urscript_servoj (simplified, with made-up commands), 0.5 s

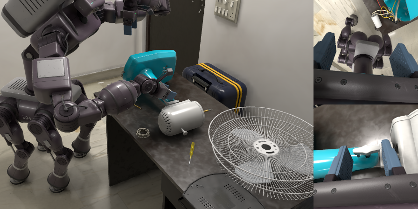R joints 73 69 -23 116 -114 42 11, 785 -161 133, 55 67 -51, 71 -69 -14, 51. L joints 134 60 -46 136 -64 110 -66, 524 88 325, 0 1 -100, 4 -100 -1, 94. Torso joints 6. Camera 998 -1502 893, -17 84 -52, 97 22 4
right: servoj([1.2759, 1.1969, -0.3999, 2.0214, -1.9845, 0.7272, 0.1863])
right: rq_move(117)
left: servoj([2.3398, 1.0428, -0.7954, 2.3804, -1.1226, 1.9184, -1.1504])
left: rq_move(0)
set_torso([0.006])

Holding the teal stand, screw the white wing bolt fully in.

right: servoj([1.3292, 1.2156, -0.4087, 2.0221, -1.9463, 0.7930, 0.1955])
right: rq_move(109)
left: servoj([2.4947, 1.0050, -1.1243, 2.2017, -1.2129, 1.7869, -0.9588])
set_torso([0.005])
